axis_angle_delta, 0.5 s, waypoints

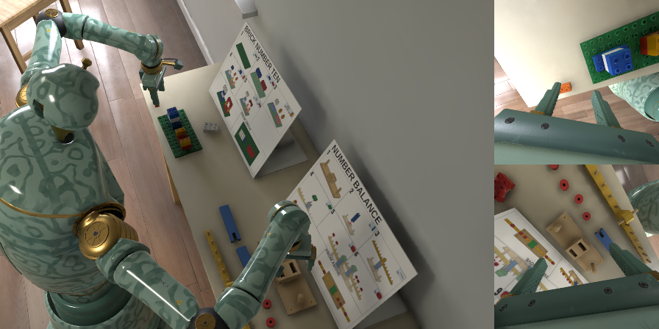R 455 -418 165, 1 0 -100, -81 58 0, 110. L 458 364 76, 0 0 -100, -66 -75 -1, 55. Base. Camera 94 -888 1374, 29 52 -80, 86 -51 -2

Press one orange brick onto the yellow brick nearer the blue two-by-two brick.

right position: 0.0 0.0 0.0
left position: -0.5 3.5 -3.4; rotation: 0.01 -0.01 1.00 29.7
base: 0.0 0.0 0.0
